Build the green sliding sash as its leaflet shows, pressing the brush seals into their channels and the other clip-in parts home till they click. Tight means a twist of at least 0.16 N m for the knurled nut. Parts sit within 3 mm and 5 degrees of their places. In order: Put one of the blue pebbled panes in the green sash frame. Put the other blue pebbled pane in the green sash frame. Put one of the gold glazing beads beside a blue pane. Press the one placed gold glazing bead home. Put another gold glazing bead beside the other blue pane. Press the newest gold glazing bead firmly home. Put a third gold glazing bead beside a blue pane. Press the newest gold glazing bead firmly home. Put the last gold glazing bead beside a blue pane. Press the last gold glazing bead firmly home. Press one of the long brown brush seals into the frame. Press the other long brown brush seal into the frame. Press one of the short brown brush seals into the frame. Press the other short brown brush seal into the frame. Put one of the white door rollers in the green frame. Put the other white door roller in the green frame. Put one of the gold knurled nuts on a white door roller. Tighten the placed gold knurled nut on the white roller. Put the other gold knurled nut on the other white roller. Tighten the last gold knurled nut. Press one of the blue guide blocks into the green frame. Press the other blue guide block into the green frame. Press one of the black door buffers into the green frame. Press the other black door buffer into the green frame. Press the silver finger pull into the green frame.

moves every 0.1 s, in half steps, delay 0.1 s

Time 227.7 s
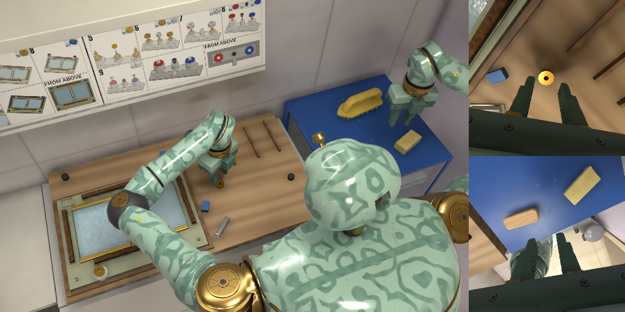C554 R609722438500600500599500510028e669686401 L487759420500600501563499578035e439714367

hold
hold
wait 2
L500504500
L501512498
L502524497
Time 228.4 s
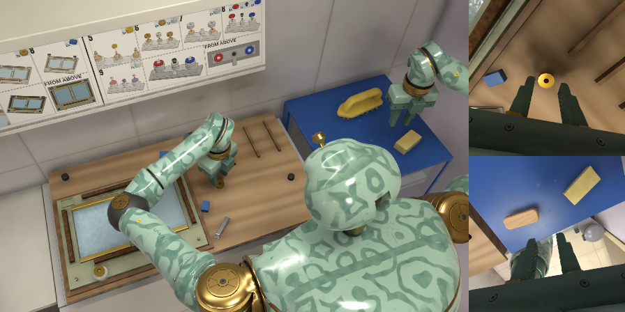C554 R609722438500600500599500510028e669686401 L487761420500600501563499578035e439715367

L502530497
L502526497
L501516498
L500508497
hold
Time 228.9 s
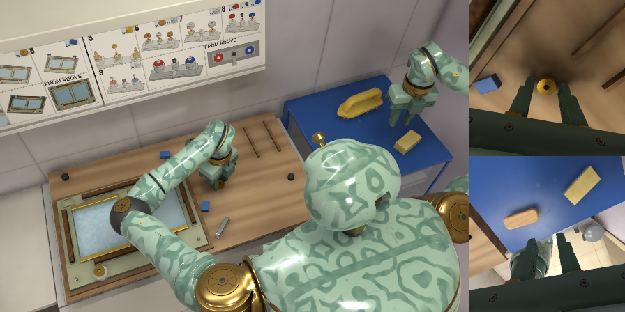C554 R609722438500600500599500510028e669686401 L488767420500600501563499578035e439718366

L500500500
hold
L500500500502500501465
hold
hold
hold
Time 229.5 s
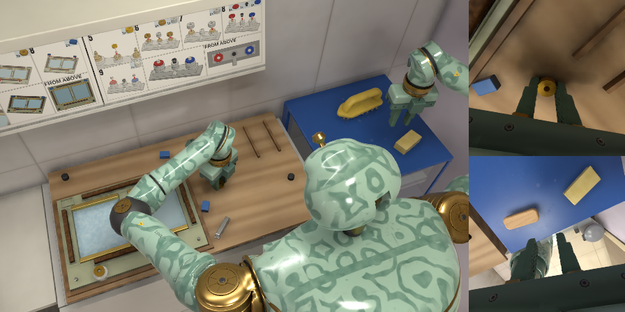C554 R609722438500600500599500510028e669686401 L487767420499600501563499578025e439719366

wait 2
L501490498
L501478498
L500460500
L500448497
L496442492498496499500
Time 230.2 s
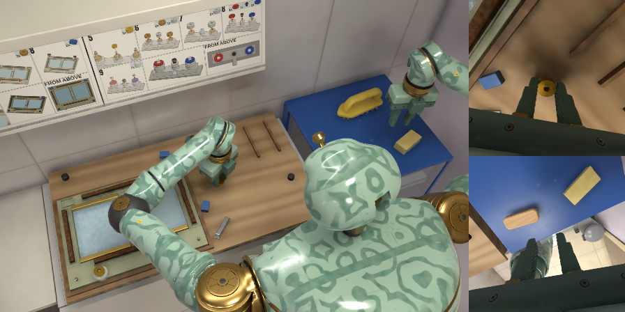C554 R609722438500600500599500510028e669686401 L488760420499600502563499578025e439714367

L490444480498488499500
L474456454500472500500
L460472426500458500500
L449486406500446500500
L446496397497442500500
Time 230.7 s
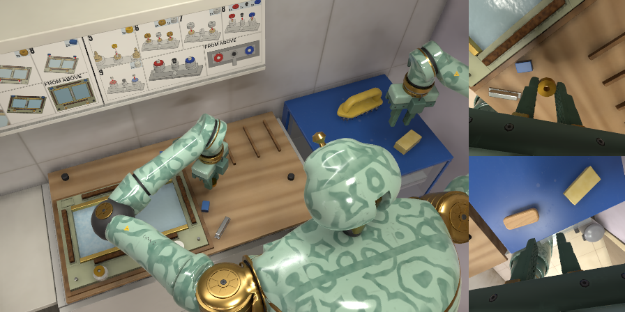C554 R609722438500600500599500510028e669686401 L480750406500600502538498592025e429711356

L444500393497440500500
L443500394497438500500
L443500394497438500500
L445504396497440500500
L452514406499448502500
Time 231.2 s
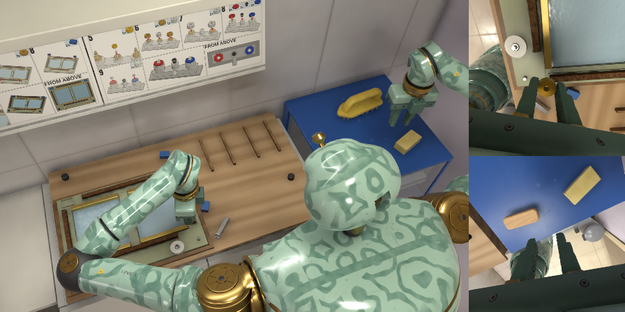C554 R609722438500600500599500510028e669686400 L465751379499600501484498599025e418713327

L461522425500458500500
L477526456500476500500
L492524484
hold
L500504500
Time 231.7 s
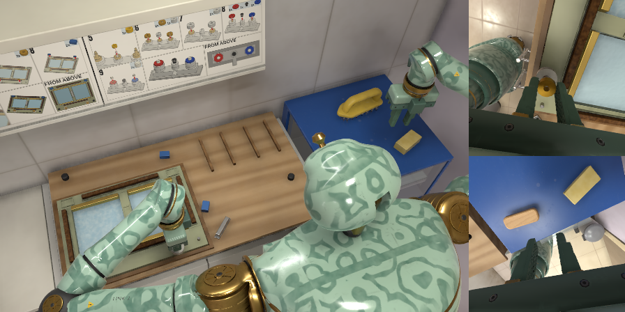C554 R609722438500600500599500510028e669686400 L460756369498600501465498594025e416712312

L501500498500498500500
hold
hold
L500502500
L500506500
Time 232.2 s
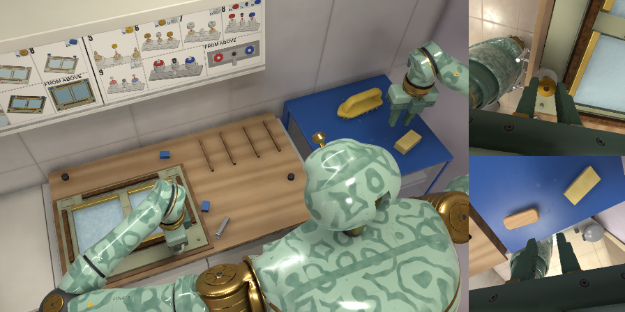C554 R609722438500600500599500510028e669686401 L460757369498600501464498593025e416712312

L501510498
L501512498
L500512500
L500510500
L500506500
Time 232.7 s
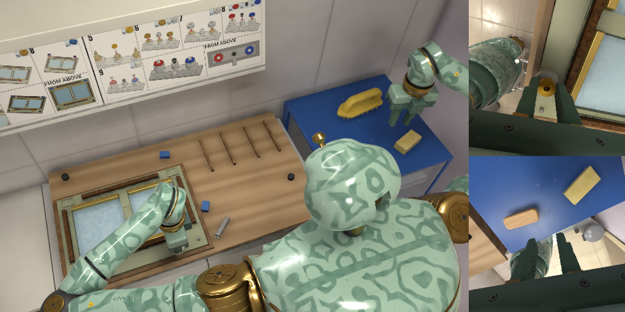C554 R609722438500600500599500510028e669686401 L460760369498600501464498593025e416713312

hold
hold
L500500500500546500500
L500500500500590500500
L500500500500608500500
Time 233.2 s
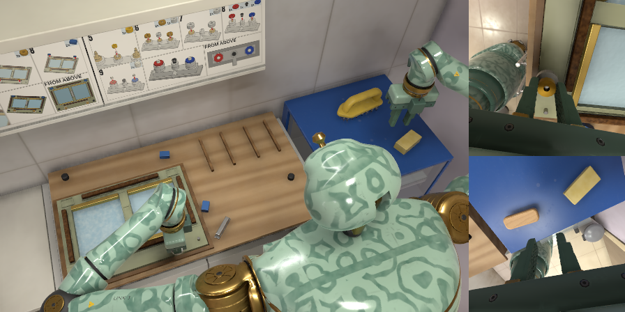C554 R609722438500600500599500510028e669686401 L460760369499600501495499600025e416712312

L498500499499610502500
L498500499499610502500
L498500499499608502500
L498500499499610502500
L498500499499610502500
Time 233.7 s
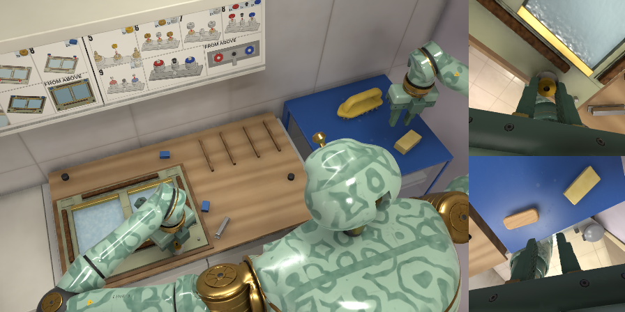C554 R609722438500600500599500510028e669686401 L460760369499600502582500558025e416709312

L498500499499610502500
L497500498499610502500
L497500498498610503500
L497500498498610503500
L497500498499610502500
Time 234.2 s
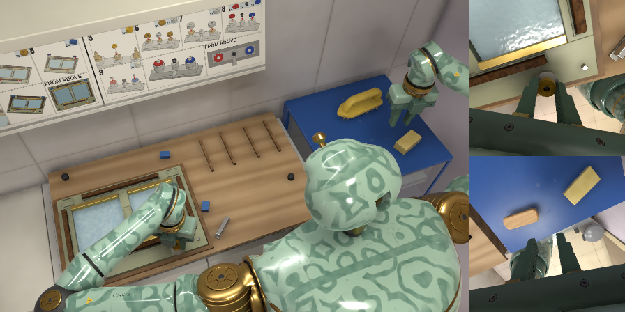C554 R610722438500600500599500510028e669686401 L461760369499600501593501462025e415707312

L497500498499610502500
L497500498499608502500
L497500498499608502500
L496500499499610502500
L496500499499610502500
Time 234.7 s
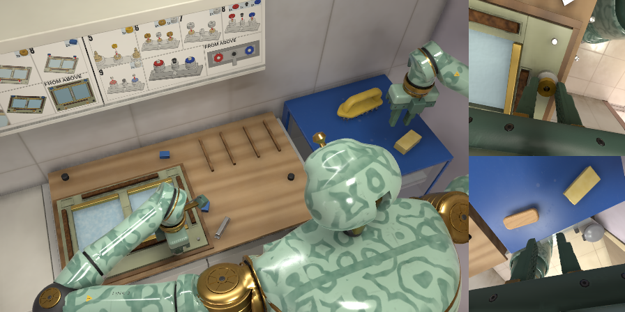C554 R610722438500600500599500510028e669686401 L461760369499600501518501402025e415706312

L496500499499610502500
L496500499499610502500
L496500499499610502500
L494500501499610502500
L494500501499610502500
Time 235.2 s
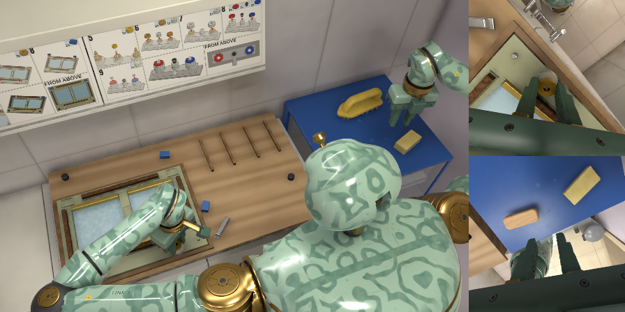C554 R610722438500600500599500510028e669686401 L461760368499600501427500432025e415704312

L494500501499602502500
L496500502500564503500
L496500502500524503500
hold
hold
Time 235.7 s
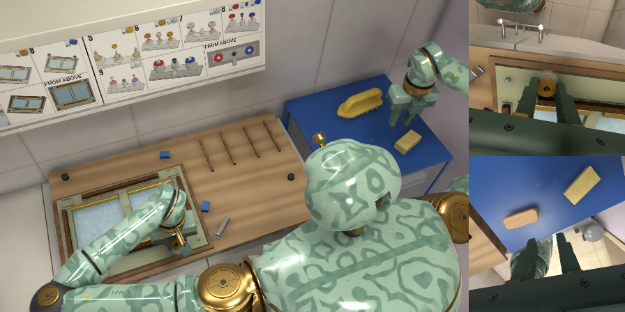C554 R609722438500600500599500510028e669686401 L461760368499600501403500475025e415703312

L500500500500500500500
hold
hold
hold
L500500500500500500500
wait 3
L500500500500492500510
L499500502499450502500
L499500502500406500500
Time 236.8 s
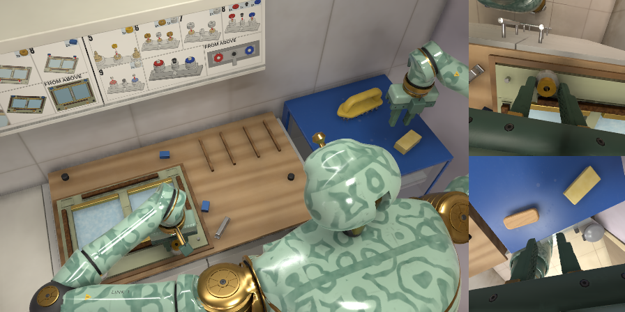C554 R609722438500600500599500510028e669686401 L460760368499600501408499462035e415704312

L502498501502384501500
L501498498500380500500
L501498498501380498500
L500500500501380498500
L500500500500380500500
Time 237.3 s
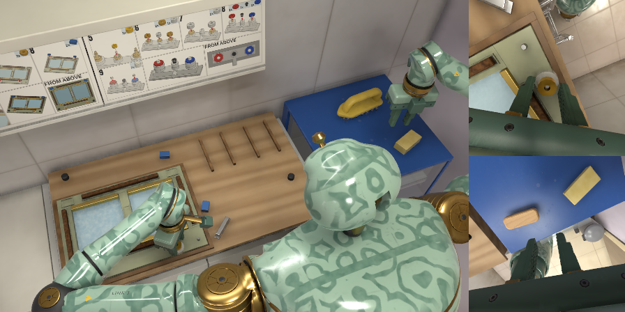C554 R609722438500600500599500510028e669686401 L460760369500600501490501401035e415706312

L500500500500382500500
L500498500500382500500
L501498498500380500500
L501500498500380500500
L501500498500380500500
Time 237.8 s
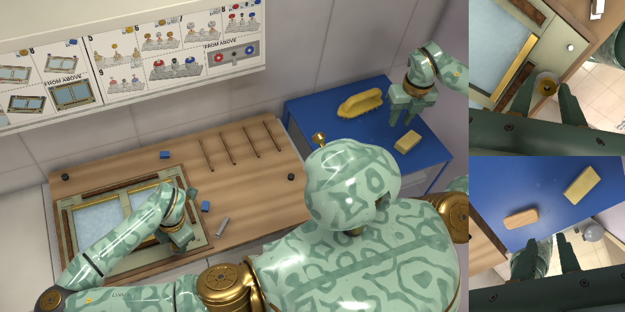C554 R609722438500600500599500510028e669686401 L461760369500600501583501445035e416709312

L500500500500380500500e500504500
L500500500500382500500
L500498500500382500500
L501498498500382500500
L501500498499380502500
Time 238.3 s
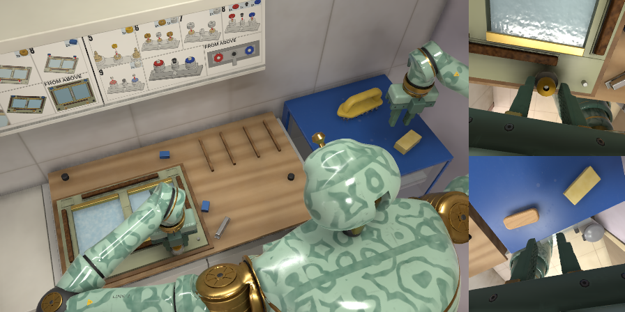C554 R609722438500600500599500510028e669686401 L460760369500600501588500548035e416710312

L500500500500380500500
L500500500500382500500
L498500499500382500500
L500500497500380500500
L500500500500380500500
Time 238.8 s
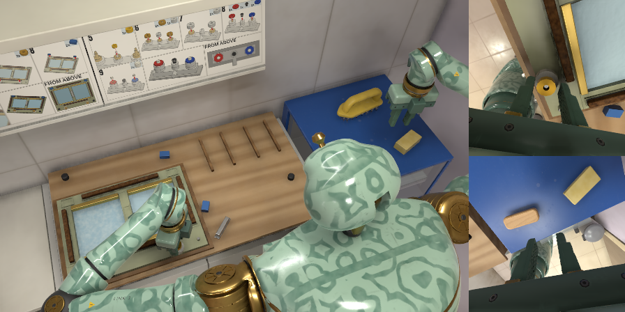C554 R609722438500600500599500510028e669686401 L460760369499600501498499600035e417714311

L501500498500382500500
L500498500500382500500
L501498498500380500500
L500500500500388500500
L500500500500430500500
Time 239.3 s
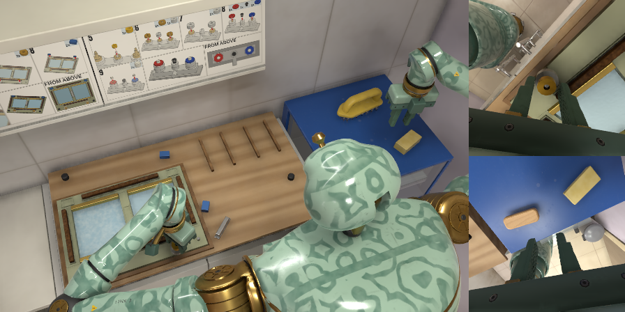C554 R609722438500600500599500510028e669686401 L460760369499600501411498546035e418719312

L500500500498474499500
L501500498500496500500
hold
hold
L500498500500546500465
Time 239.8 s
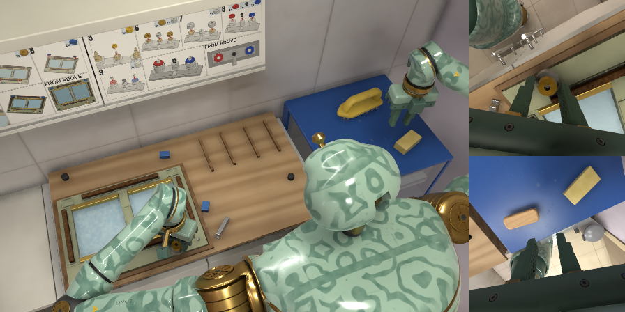C554 R609722438500600500599500510028e669686401 L461760369499600501407499536035e418720312

L500498500500590500500
L500498500500608500500
L498498499500610500500
L498498499500612500500
L498498499500612500500
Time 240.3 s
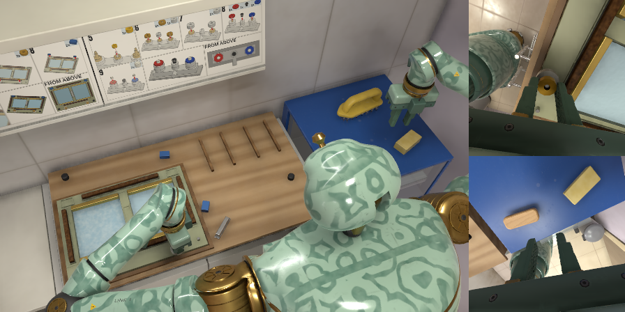C554 R609722438500600500599500510028e669686401 L461760369499600501472499596026e417715312

L497498500500610500500
L499498502500610500500
L499498502502610501500
L499498502502610501500
L499498502502612501500
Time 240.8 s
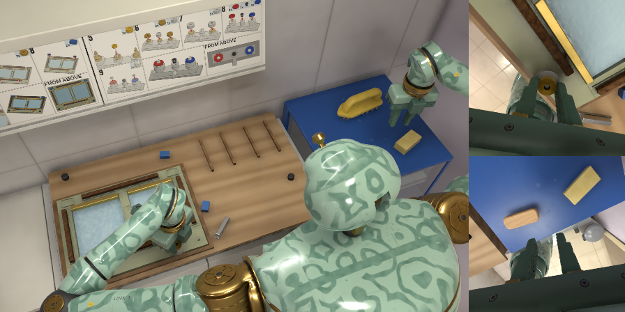C554 R609722438500600500599500510028e669686401 L461760368500600501566500575026e416712312

L499498502502612501500
L499498502502610501500
L499498502502610501500
L499498502502610501500
L499498502502610501500
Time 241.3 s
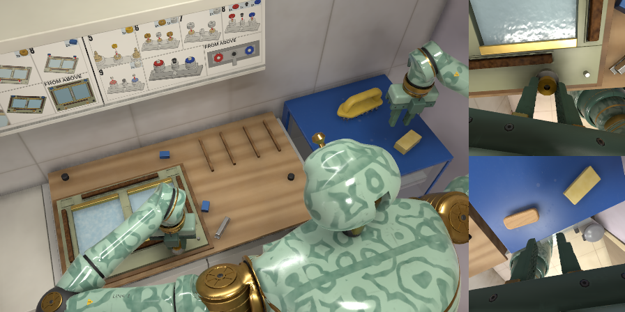C554 R609722438500600500599500510028e669686401 L460760368499600501599501484026e416709312

L500498500500612500500
L502498501500612500500
L502498501500610500500
L502498501500610500500
L500498500500610500500
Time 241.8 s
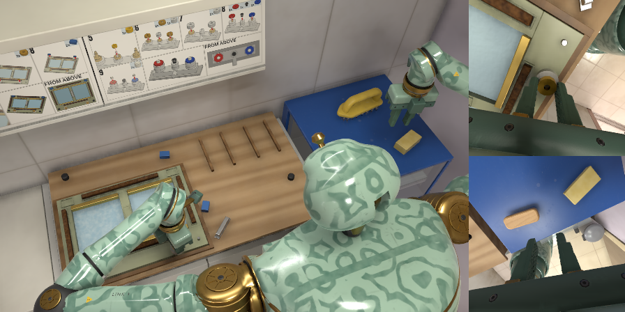C554 R609722438500600500599500510028e669686401 L460760369499600501539501408026e415707312

L501498498500612500500
L501498498500612500500
L501498498500610500500
L501498498500610500500
L501498498500610500500
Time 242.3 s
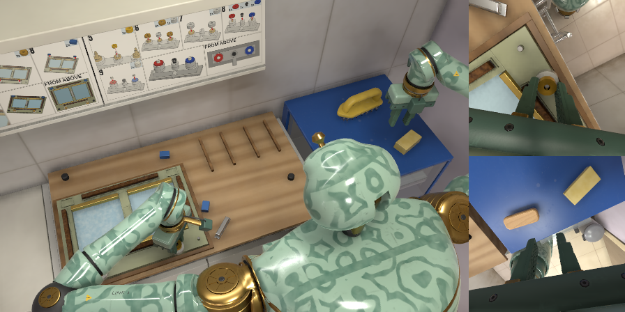C554 R609722438500600500599500510028e669686401 L460760369499600501443500418026e415706312

L501498498500612500500
L501498498500604500500
L500498497500566500500
hold
L500498497500504500500
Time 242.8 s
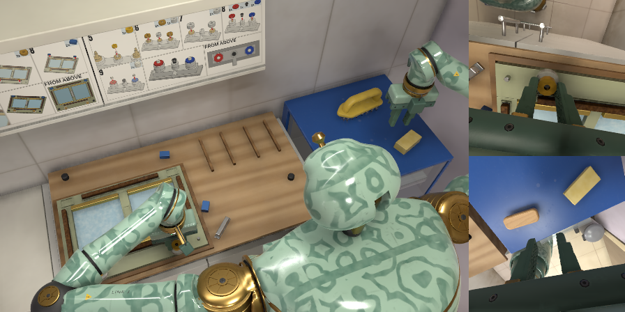C554 R609722438500600500599500510028e669686401 L460761369499600501403500474026e415704312

hold
hold
L501498498500452500510e500496503
L501498498500402500500
L501498498500380500500
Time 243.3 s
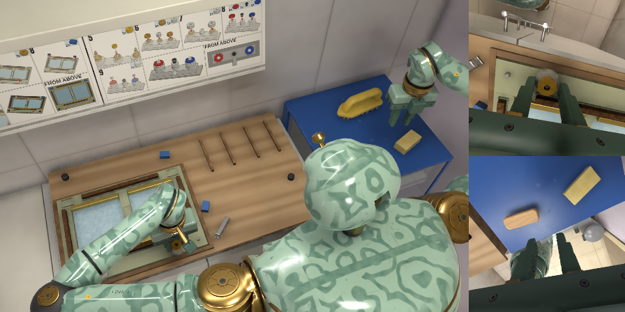C554 R609722438500600500599500510028e669686401 L461760369499600501417500444036e415704312

L500500500500380500500
L500500500501382498500
L500500500501380498500
L501500498500380500500
L500500500500380500500
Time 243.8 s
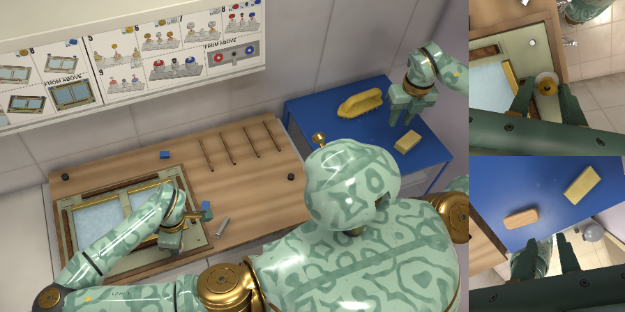C554 R609722438500600500599500510028e669686401 L461760369499600501512501401036e415707312

L500498500500382500500
L500498500500382500500
L501500498500380500500
L501500498500380500500e500502497
L500500500500382500500
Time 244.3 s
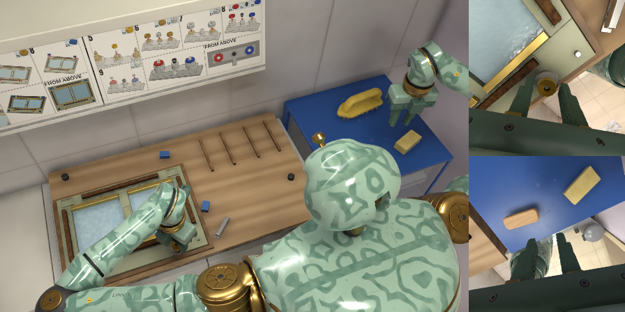C554 R609722438500600500599500510028e669686401 L461760369500600501593501464036e416709312

L500498500500380500500
L501500498500380500500
L501500498502380501500
L501500498500382500500
L500498500500382500500
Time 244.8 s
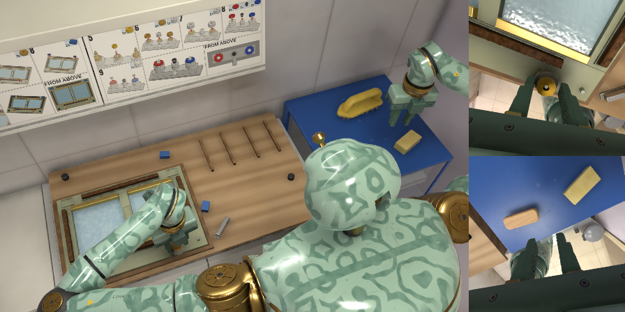C554 R609722438500600500599500510028e669686401 L461760369500600501575500566036e416711312

L500498500500380500500
L498500499500380500500
L498500499500380500500
L500500500500382500500
L501500498500382500500
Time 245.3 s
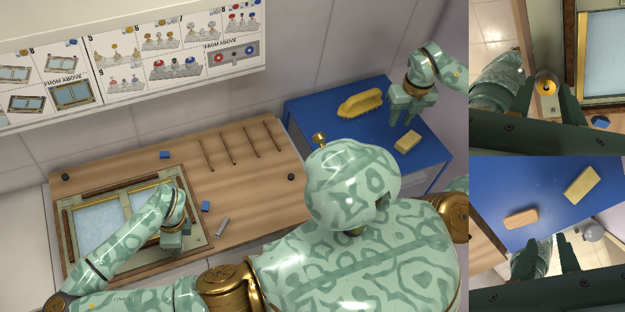C554 R609722438500600500599500510028e669686401 L460760369499600501477499597036e417715311

L501500498500380500500
L501498498500380500500
L500498500500390500500
L500500500500430500500e502506501
L500500500500472500500
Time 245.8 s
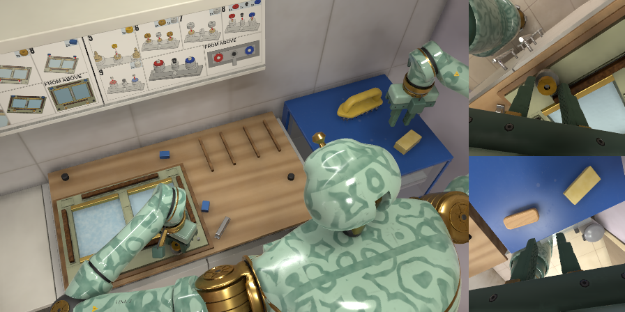C554 R609722438500600500599500510028e669686401 L460760369499600501407499538036e418719312

hold
hold
L501500498500546500464
L501500498500592500500
L500500497500610500500
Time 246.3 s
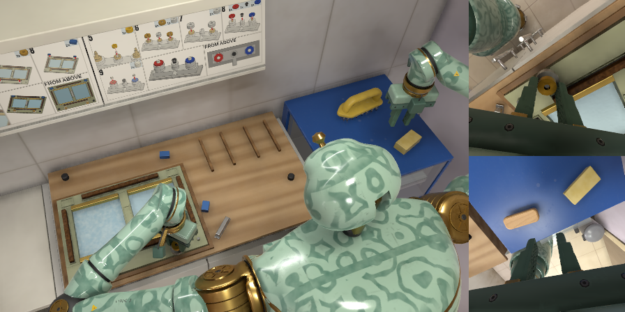C554 R609722438500600500599500510028e669686401 L461760369499600501422498563025e417717312

L498500499500612500500
L498500499500612500500
L498500499500610500500
L498500499499610502500
L497500500499610502500
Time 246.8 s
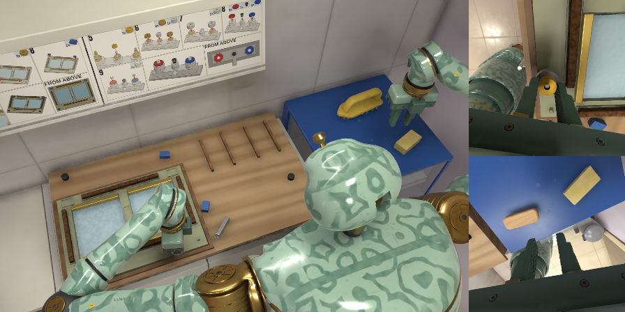C554 R609722438500600500599500510028e669686401 L461761368499600501512499599025e416713311

L499500502500610500500
L499500502500610500500
L499500502500612500500
L499500502502612501500
L499500502502610501500
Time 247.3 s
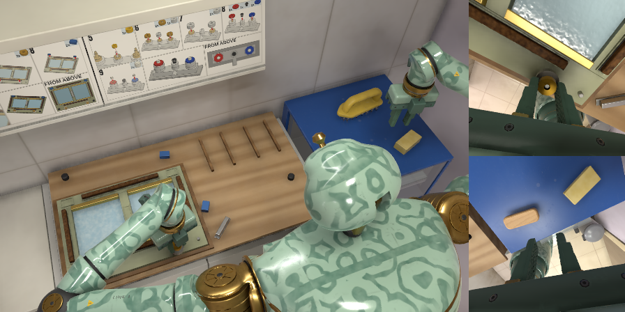C554 R609722438500600500599500510028e669686401 L461761368500600501590500543025e416710312

L499500502500610500500
L500498503500612500500
L500498503502612501500
L500498503502610501500
L500498500500610500500
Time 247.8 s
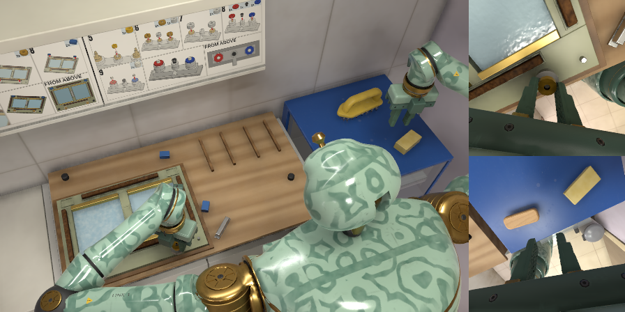C554 R609722438500600500599500510028e669686401 L460761368499600501585501447025e416708312

L500498500500612500500
L502498501500612500500
L502498501500610500500
L503498500500610500500
L501500498500610500500
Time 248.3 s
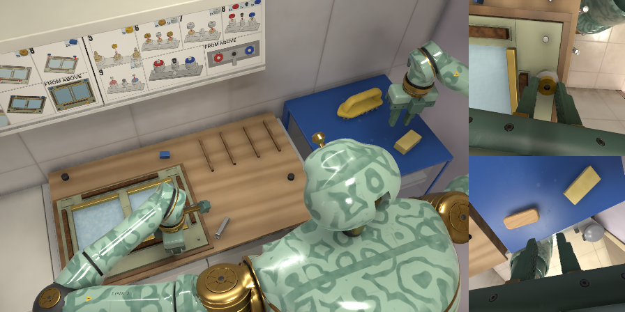C554 R609722438500600500599500510028e669686401 L460761369499600501500501400025e415706312

L501500498500610500500
L501498498500612500500
L501498498500612500500
L501498498500610500500
L501498498500602500500
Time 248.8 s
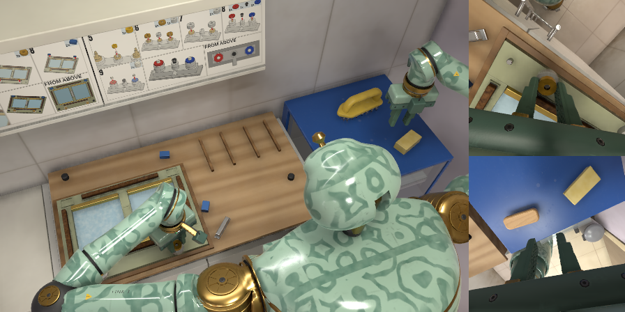C554 R609722438500600500599500510028e669686400 L460761369499600501415500447025e415705313

L501498496500566500500
L501498496498526499500
hold
hold
L501498498500452500510
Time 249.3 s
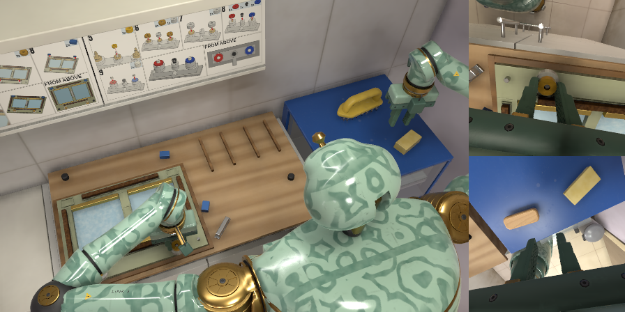C554 R609722438500600500599500510028e669686401 L460761369499600501403499474025e415704312

L501498498500404500500
L501498498501384498500
L501500498501382498500e501500498
L501500498500382500500
L500500500500382500500
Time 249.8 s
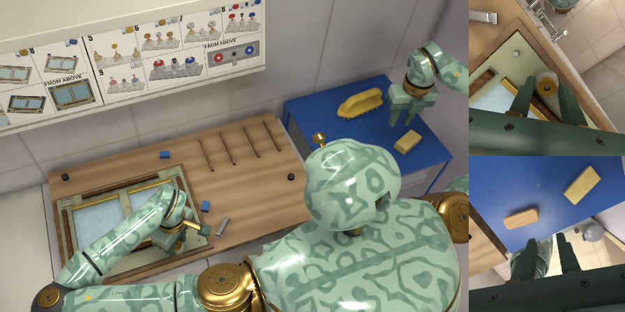C554 R609722438500600500599500510028e669686401 L461761368499600501467501406035e415705312

L500500500500382500500
L500500500500382500500
L500500500500382500500
L500498500500382500500
L501498498500382500500
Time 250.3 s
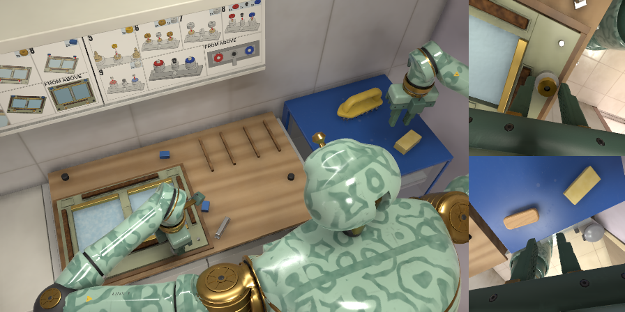C554 R609722438500600500599500510028e669686401 L461761369499600501568501426035e415708312

L501500498500382500500
L501500498500382500500
L500500500502382501500
L500500500502382501500
L500498500500384500500
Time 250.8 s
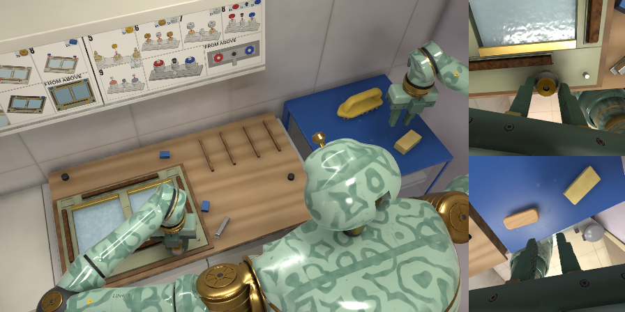C554 R609722438500600500599500510028e669686401 L461761369499600501597500525035e416710312

L500498500500382500500e500504500
L500500500500382500500
L501500498500382500500
L501500498500382500500
L500498497500382500500
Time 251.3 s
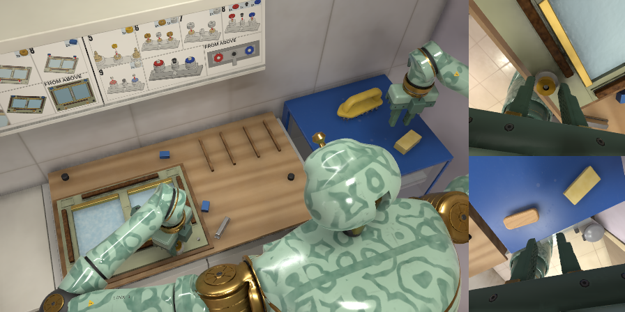C554 R609722438500600500599500510028e669686401 L461761369499600501524499597035e416713312

L498498499500392500500
L500500500500430500500
hold
hold
hold
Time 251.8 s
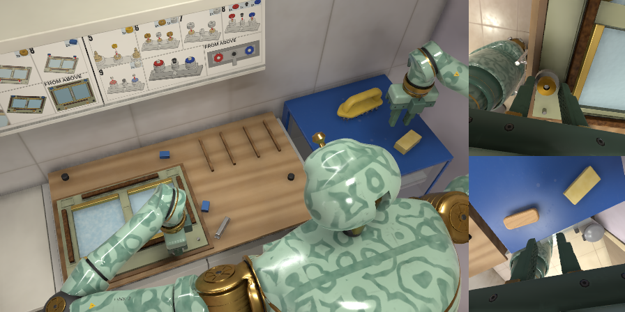C554 R609722438500600500599500510028e669686401 L461761369499600501472499596035e417715312

L501498498500542500465
L501498498500582500500
L500500500500598500500
L500500500500600500500
L500500500500600500500
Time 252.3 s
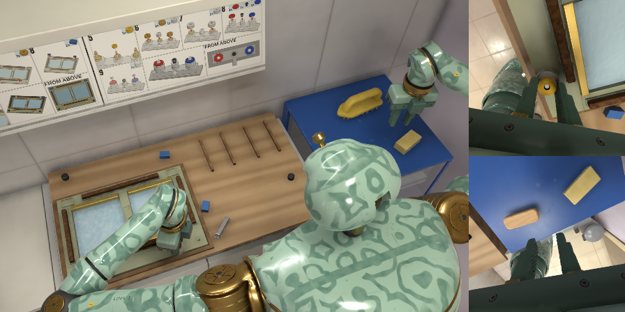C554 R609722438500600500599500510028e669686401 L461761368499600501536499593026e416712312

L500500500500600500500
L500500500500600500500
L500500500500600500500
L499500502500600500500
L499500502500600500500
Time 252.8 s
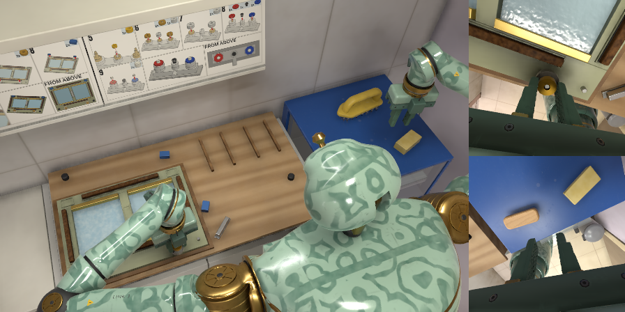C554 R609722438500600500599500510028e669686401 L461761368499600501596500528026e416710312

L500500503500602500500
L502500501500598500500
L502500501500580500500
L502500501501562498500
L502500501501554498500
